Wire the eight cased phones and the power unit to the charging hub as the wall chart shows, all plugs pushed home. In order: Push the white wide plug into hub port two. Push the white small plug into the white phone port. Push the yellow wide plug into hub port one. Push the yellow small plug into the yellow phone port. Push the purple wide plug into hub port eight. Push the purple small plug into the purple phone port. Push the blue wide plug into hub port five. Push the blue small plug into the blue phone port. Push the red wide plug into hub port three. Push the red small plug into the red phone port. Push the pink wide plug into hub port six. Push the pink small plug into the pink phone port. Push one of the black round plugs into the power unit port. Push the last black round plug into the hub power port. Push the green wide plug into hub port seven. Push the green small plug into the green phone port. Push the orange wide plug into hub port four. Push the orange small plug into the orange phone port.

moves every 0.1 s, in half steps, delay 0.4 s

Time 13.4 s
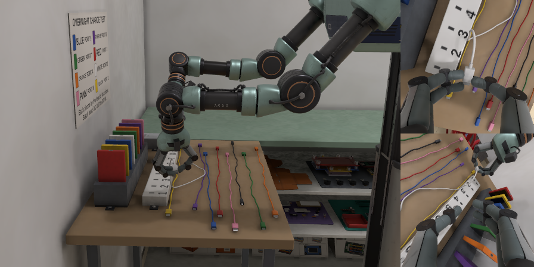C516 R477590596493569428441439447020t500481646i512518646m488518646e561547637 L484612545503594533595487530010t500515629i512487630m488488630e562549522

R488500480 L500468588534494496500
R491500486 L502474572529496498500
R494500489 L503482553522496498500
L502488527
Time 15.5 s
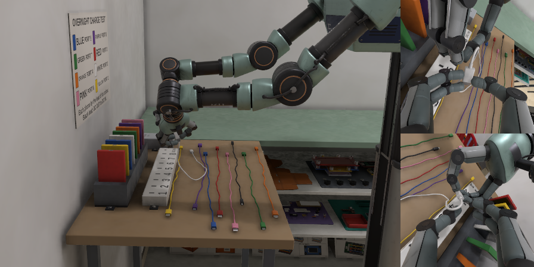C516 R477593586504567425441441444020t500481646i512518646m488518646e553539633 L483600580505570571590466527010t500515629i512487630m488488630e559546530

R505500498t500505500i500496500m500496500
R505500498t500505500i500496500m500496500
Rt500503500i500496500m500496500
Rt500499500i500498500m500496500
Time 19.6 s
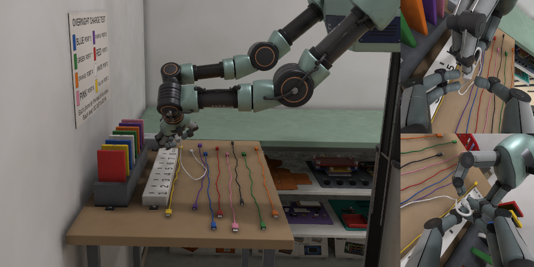C516 R480596584507566425441442444000t500493644i512511647m488499645e554539631 L484600578505570571590467527021t500520629i512481631m488482630e560547528

hold
hold
hold
hold
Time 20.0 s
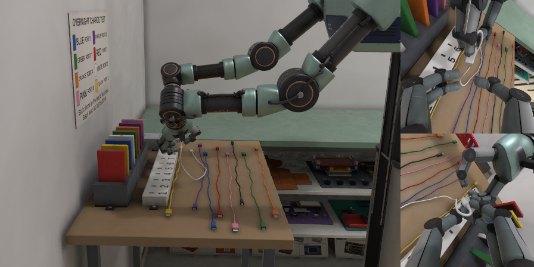C516 R480596584508566425441442443000t500493644i512511647m488499645e554539631 L486602572505570571590466527022t500520629i512481631m488481630e562549525

L503496499
hold
hold
hold
R502498505502502501500 L507500494500504506500
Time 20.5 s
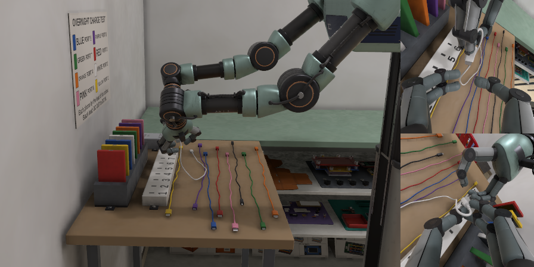C516 R480595584507566425441442444000t500493644i512511647m488499645e554539631 L486602572505570571590466527022t500520629i512481631m488481630e562549525

R501498513506504502500 L511502487499510514500
R501500520510508502500 L519504479498516521500
R499500523512510502500 L524506473498520527500
R496500526514510503500 L524504473497520529500
R496502526514510503500 L525504473497522529500
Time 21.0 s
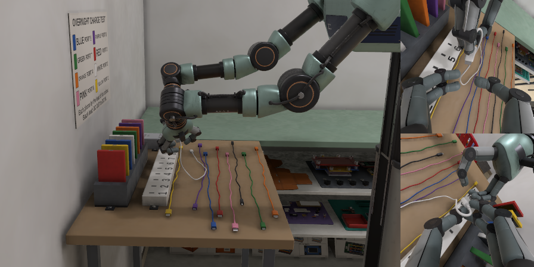C516 R480596584507566425441442444000t500493644i512511647m488499645e554540631 L486602571504570571591468526022t500520629i512481631m488481630e563550524

R494502526514510503500 L527504474495522528500
R496502526512510502500 L529502475495522528500
R496500526512510502500 L529500475495524528500
R495502528514510503500 L529500475495524528500
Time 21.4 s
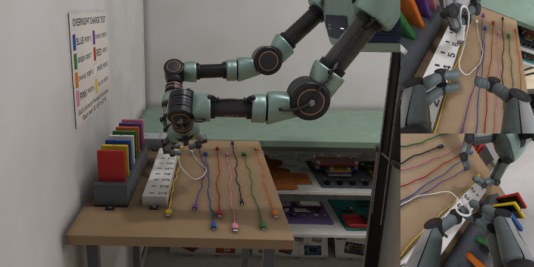C516 R479596589501572431438446443000t500493644i512511647m488499645e557543632 L490604566500572570598486513022t500520629i512481631m488481630e569554522

R496502526514510503500 L531498476495524528500
R496500526514510503500 L532498478494524528500
R494500526514510503500 L533496481494524526500
R494502526514510503500 L533494481494524526500
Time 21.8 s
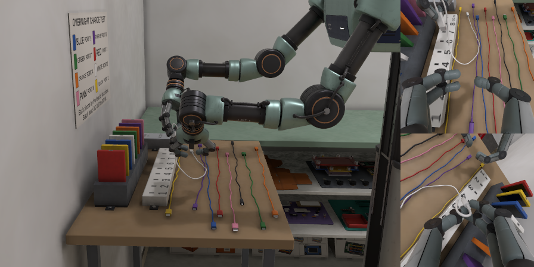C516 R477597595495579438435451443000t500493644i512511647m488499645e560546633 L495604560497574568600508496022t500520629i512481631m488481630e577559519

R496502526514512503500 L535494481494524526500
R496502526514510503500 L537494482492524525500
R494502528514510503500 L537492482492526525500
R494502528514510503500 L536488484492526525500
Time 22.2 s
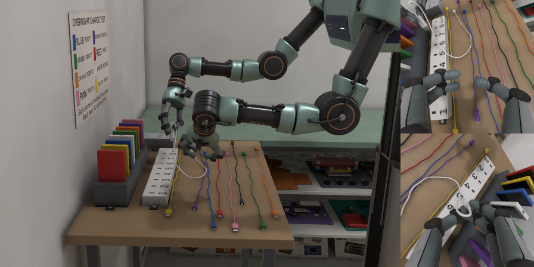C516 R475598601489584447432455443000t500493644i512511647m488499645e562547633 L502604555493575566593528478022t500520629i512481631m488481630e586562516

R496502526513510501500 L537488489492526525500
R497502525513510501500 L537490489493524523500
R496500520512508502500 L530490488495520519500
R499500514507506503500 L523492492497514514500
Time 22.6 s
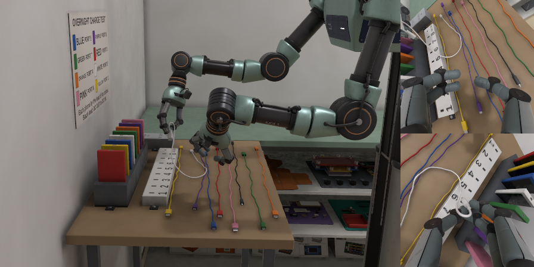C516 R473599608483589458428459444000t500493644i512511647m488499645e563549633 L509603551490577563580544459022t500520629i512481631m488481630e594564513

R499498508504504501500 L511496498498508506500
R501498503 L504498500
hold
hold
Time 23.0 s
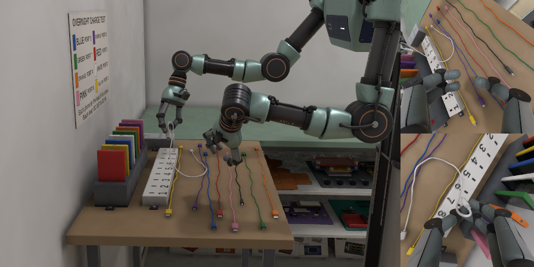C516 R472600613480592467424464445000t500493644i512511647m488499645e564549633 L516601548488578561563554444022t500520629i512481631m488481630e603565510

B500500501
B500500509
B499501523
B497501539
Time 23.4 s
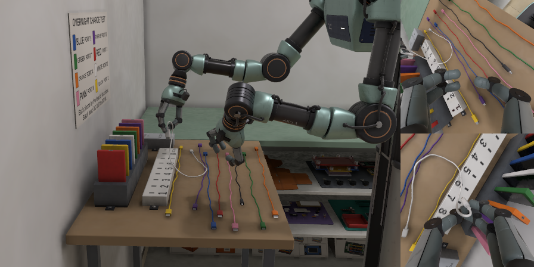C516 R472600614479593469424464446000t500493644i512511647m488499645e564549633 L517601547488578561560555441022t500520629i512481631m488481630e604565509

B496501553
B496501563
B496501568
L502498501 B496501569
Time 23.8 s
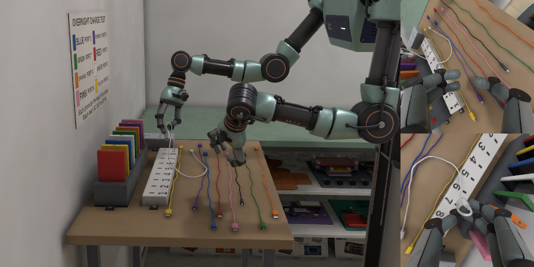C516 R471600609480593468425464444000t500493644i512511647m488499645e563549631 L518601544486579560562554443022t500520629i512481631m488481630e606565508

B496501565
B497501558
B497501548
B498501534
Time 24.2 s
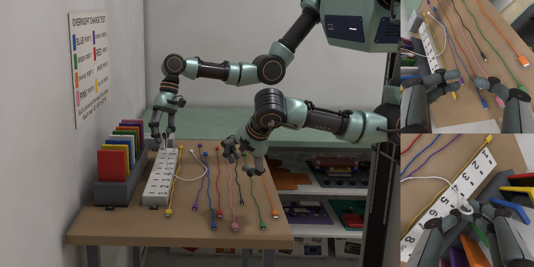C516 R469600579486593465437464431000t500493644i512511647m488499645e556549617 L528601524475578557571555456022t500520629i512481631m488481630e620565505

B499500518
hold
hold
hold
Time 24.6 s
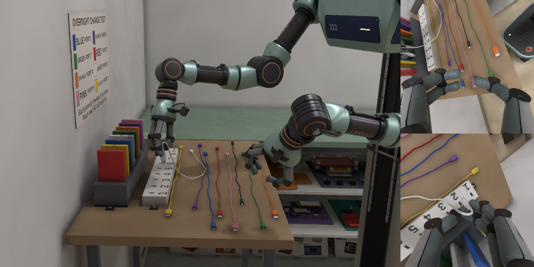C516 R473600550492593463450465421000t500493644i512511647m488499645e551549603 L540601506466578552578555469022t500520629i512481631m488481630e635565504

hold
hold
hold
R494500510505504504500
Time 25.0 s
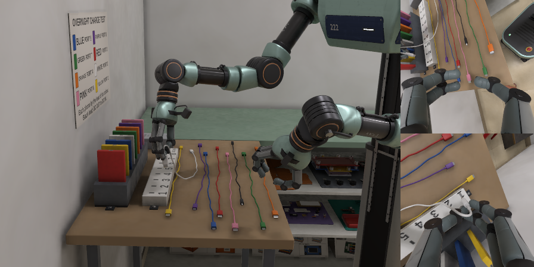C516 R474600545493593463452465420000t500493644i512511647m488499645e551549600 L543601503464578551579555471022t500520629i512481631m488481630e637565504

R482504523512510509500
R474510533516516513500
R467518536516518513500
R464536527513512510500
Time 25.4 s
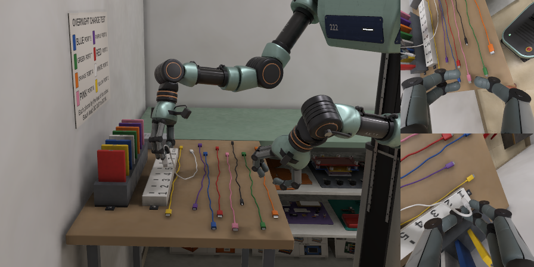C516 R474600546493593463452464420000t500493644i512511647m488499645e551549601 L543601504464578551579555471022t500520629i512481631m488481630e637565504

R467550513507506505500
R478546507t500514493i500486494m500492496
R488530504t500513494i500487495m500493496
R497514501t500512494
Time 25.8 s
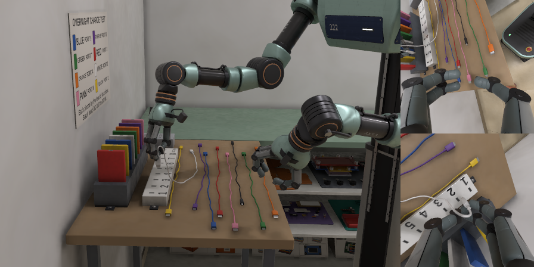C516 R468603552483595474447469421000t500493644i512511647m488499645e551549601 L543601504464578551579555471022t500520629i512481631m488481630e637565504

hold
hold
hold
hold
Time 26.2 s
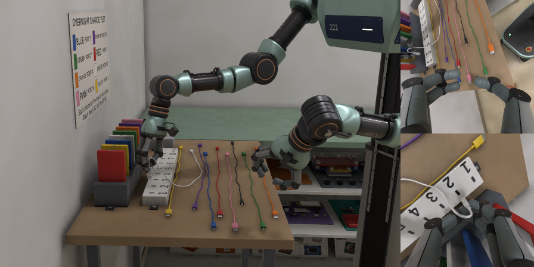C516 R462613554480596478445471422000t500494644i512511647m488499645e546545600 L543601504464578551579554471022t500520629i512481631m488481630e637565504

hold
hold
hold
hold
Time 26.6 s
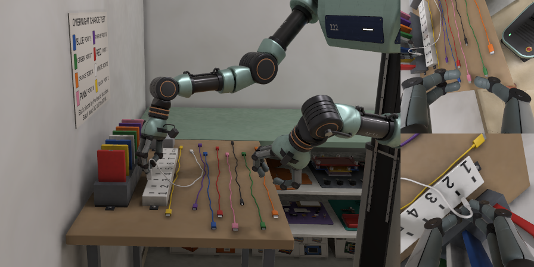C516 R462613554480595478445470422000t500494644i512511647m488499645e546546600 L543601504464578551579555471022t500520629i512481631m488481630e637565504

R504498501
R506502502502500501500
R510504502
R510504502501500503500
R510504502
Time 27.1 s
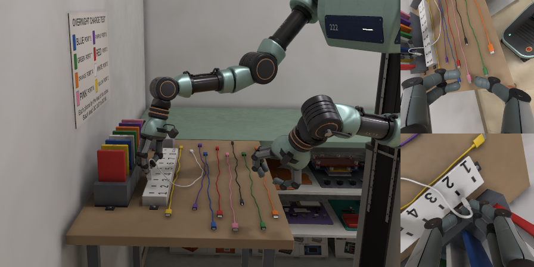C516 R462613554480595478445470422000t500494644i512511647m488499645e546546600 L543601504464578551579555471022t500520629i512481631m488481630e637565504

R510504502502502501500
R510504502
R510506502502500501500
R508506501
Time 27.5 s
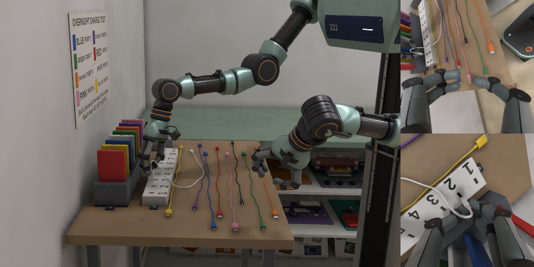C516 R464614554479595479446471421000t500494644i512511647m488499645e547547600 L543601504464578551579555471022t500520629i512481631m488481630e637565504

R506506500
R504508501
R502508501
R500506500
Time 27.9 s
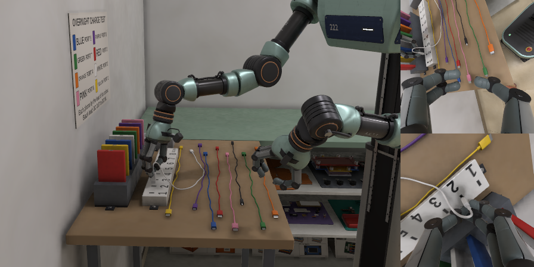C516 R465616554479596480445472421000t500494644i512511647m488499645e549548600 L543601504464578551579555471022t500520629i512481631m488481630e637565504

R502506501
R503508503
R505510504t500515492i500485493m500491495
R505510504t500518490i500482492m500489494
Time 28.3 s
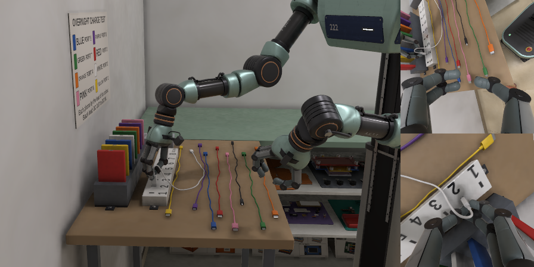C516 R466618554479596480445471421000t500494644i512511647m488499645e549548600 L543601504464578551579555471022t500520629i512481631m488481630e637565504

R505510504t500520488i500480490m500486492
R506510502t500522486i500477489m500484491
Rt500524484i500475488m500482489
R507512505t500525483i500474487m500482488
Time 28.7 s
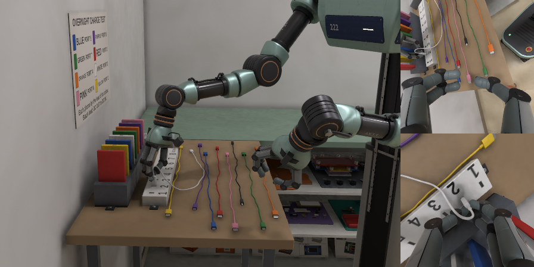C516 R465619554478595480445471421000t500495644i512511647m488499645e549548600 L543601504464578551579555471022t500520629i512481631m488481630e637565504

R507514505
R509518505m500483489
R509520505
R508522507
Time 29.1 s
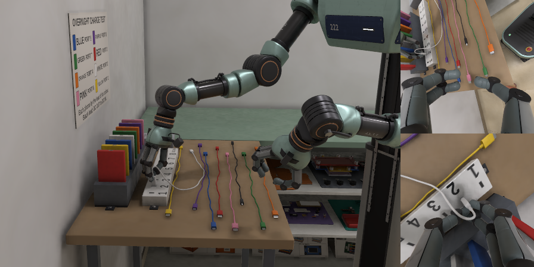C516 R465619554478595480445471422000t500496643i512512647m488497644e549547599 L543601504464578551579555471022t500520629i512481631m488481630e637565504

R508522507
R510524506
R510528506
R512528507
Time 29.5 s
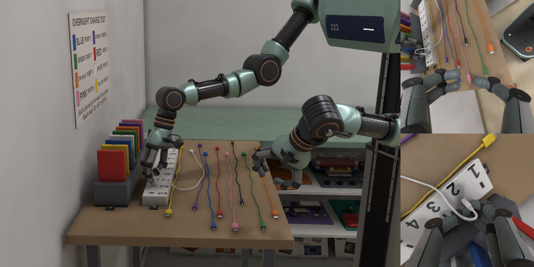C516 R465620554478595479445470422000t500497642i512512647m488497643e548547600 L543601504464578551579555471022t500520629i512481631m488481630e637565504

hold
hold
R507508503501500498500
R506500502500500500500
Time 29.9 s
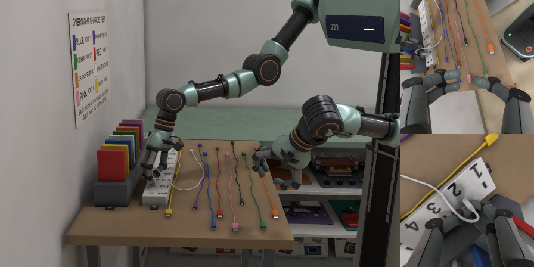C516 R466622554478595479445470422000t500499641i512513647m488496643e548547600 L543601504464578551579555471022t500520629i512481631m488481630e637565504

R504498501
Rt500521486m500484490
Rt500513492i500479490m500493495
Rt500496500i500493496m500509501
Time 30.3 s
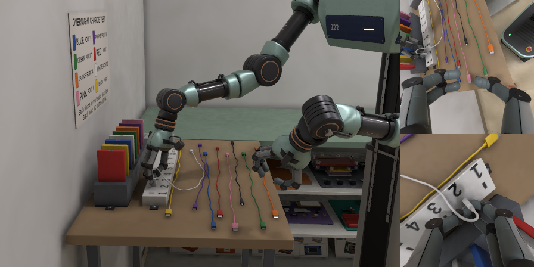C516 R466621554478595479446470422000t500499641i512513647m488496643e549548600 L543601504464578551579555471022t500520629i512481631m488481630e637565504

R502500501t500484504i500504499m500519503
Rt500482504i500505499m500519503
Rt500486504i500506500
Ri500503500
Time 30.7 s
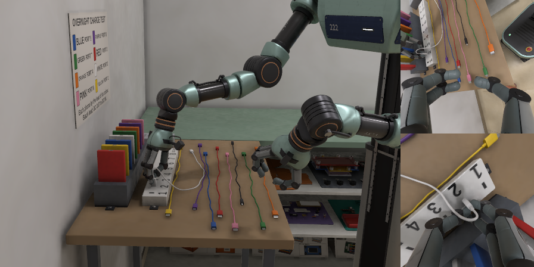C516 R466621554477595479446470422000t500498641i512513647m488498643e550548600 L543601504464578551579555471022t500520629i512481631m488481630e637565504

Rm500503501
Rt500498501
hold
Rt500498501
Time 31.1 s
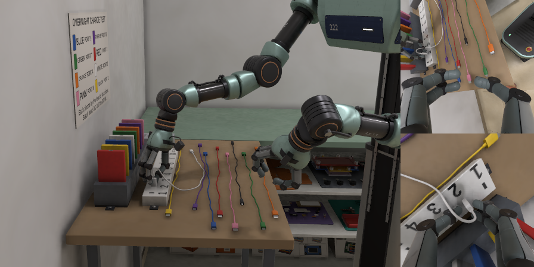C516 R466622554478595479446470422018t500482645i512518646m488516646e549548600 L543601504464578551579555471022t500520629i512481631m488481630e637565504

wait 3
R503498503t500498501
R507500505
R510500508501500498500t500498501
R512480509
R512458509
R518444505498502499500t500500499
R528440500496504499500t500501499
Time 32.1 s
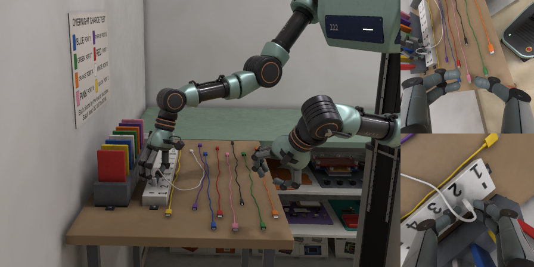C516 R466621554478595479446470422020t500481646i512518646m488518647e550548600 L543601504464578551579555471022t500520629i512481631m488481630e637565504

R546444488496506494500
R561454476494510487500
R567462481495516485500
R562474494496520488500
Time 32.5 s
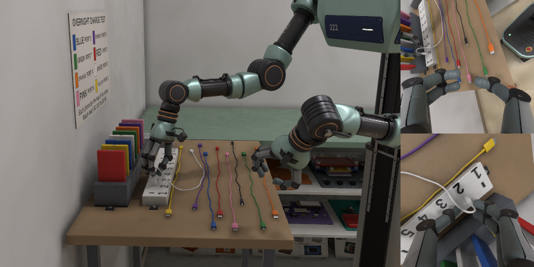C516 R469614556479595479445471422022t500480646i512519646m488518647e554551602 L543601504464578551579555471022t500520629i512481631m488481630e637565504

R553486518498526489500
R543494538500530489500
R536500551502534490500
R531502553502534490500
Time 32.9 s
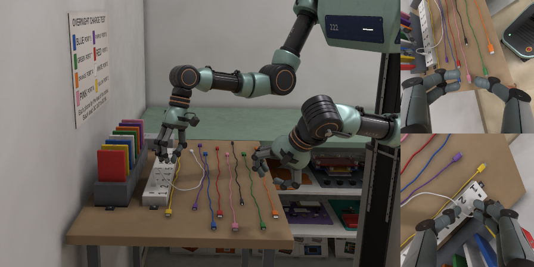C516 R480604552483596477437472428021t500480645i512519646m488518647e562555600 L543601504464578551579555471022t500520629i512481631m488481630e637565504

R533502554504534491500
R535502554503534493500
R533502554503534493500
R533502554504534491500
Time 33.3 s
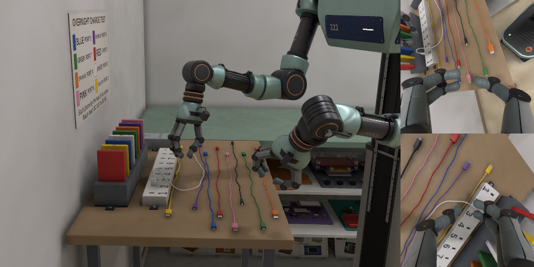C516 R490602559486597480420477444021t500480645i512519646m488518647e570559602 L543601504464578551579555471022t500520629i512481631m488481630e637565504

R533502554504534491500
R533502554503532493500
R531502553503532493500
R529502548503530493500
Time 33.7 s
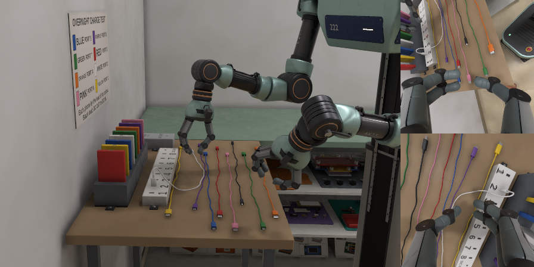C516 R497603570487598485407483466021t500480645i512519646m488518647e577563609 L543601504464578551579555471022t500520629i512481631m488481630e637565504

R522502537502522494500
R517500524501514496500
R506498511501508498500
R503500503
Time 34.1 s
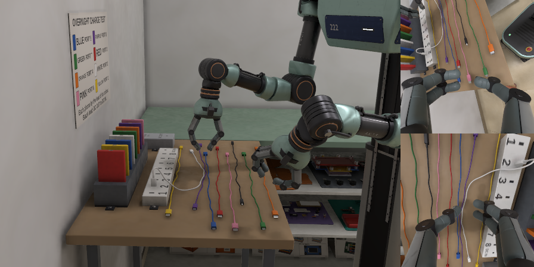C516 R504604582490599490401489490021t500480645i512519646m488518647e581565618 L543601504464578551579555471022t500520629i512481631m488481630e637565504

hold
hold
B500499499
B499496492
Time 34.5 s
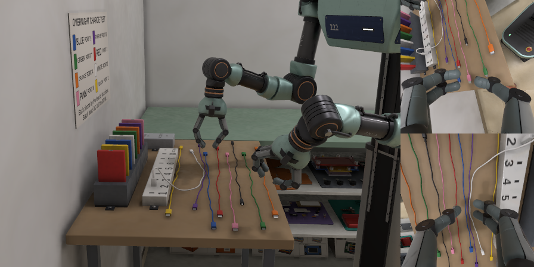C516 R508604587492599492400492502021t500480645i512519646m488518647e583565623 L543601504464578551579555471022t500520629i512481631m488481630e637565504

B497489477
B494481461
R500500511498500499500 B492475449
B491471439
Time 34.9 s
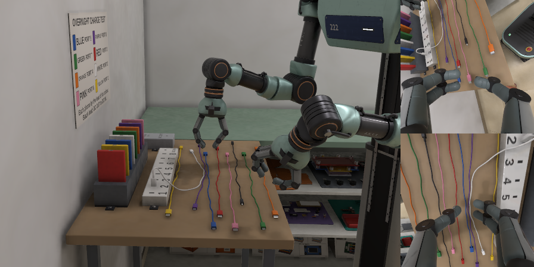C516 R508604588492599492400493503021t500480645i512519646m488518647e583565623 L542601504464578551579555471022t500520629i512481631m488481630e637565504

B490468433
B489467432
B489468433
B491473442
